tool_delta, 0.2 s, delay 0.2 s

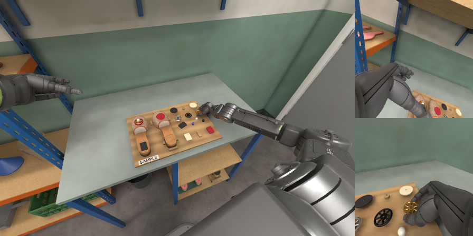R 118 539 555, -68 72 17, 25 0 97, 19, tips 13 17 105, 13 61 106, 5 37 58, -8 34 52, -18 33 47. L -268 203 300, 62 55 56, 74 -18 -65, 81, tips 13 10 103, 18 -89 104, 3 -89 105, -11 -90 102, -24 -88 86. Camera 562, 0 73 69, 100 0 0

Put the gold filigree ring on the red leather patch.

R545472498500500500485t501507499i501493499m500500501r500500500l500500500 L500500500500500500500
